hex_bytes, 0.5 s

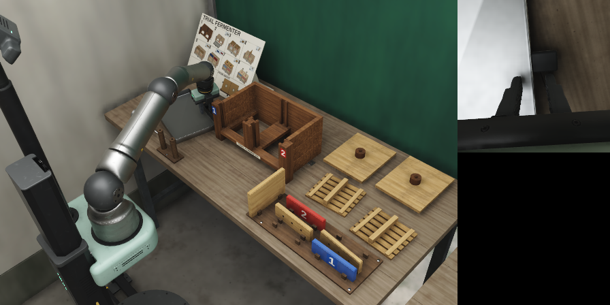R -206 1222 1673, -9 98 19, 89 0 45, 30. Base. Camera 1234, -6 66 75, 100 9 0

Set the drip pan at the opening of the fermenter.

8037FF805800800800FFF800800800
